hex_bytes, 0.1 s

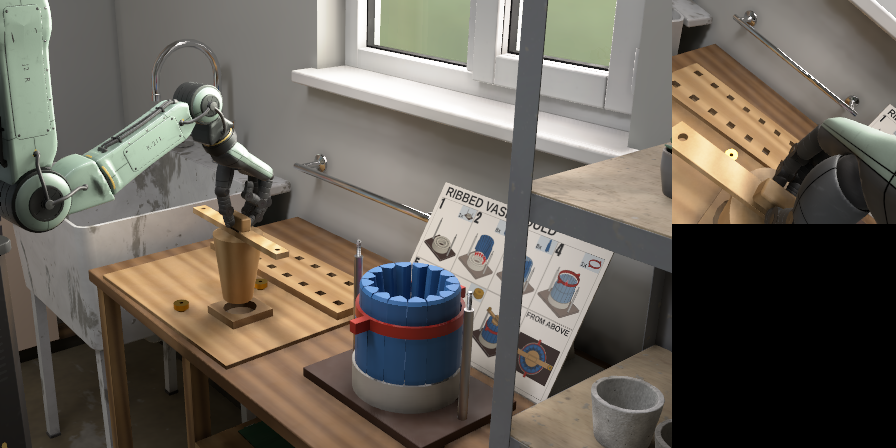R -188 593 1607, -11 99 -8, 77 14 62, 17, tips 20 37 148, 30 73 150, 8 73 150, -13 52 67. Camera 814, 0 35 94, 100 0 0

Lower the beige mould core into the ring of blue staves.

74F7EA7827F87F580FFBB800800800800800800800800800800800800
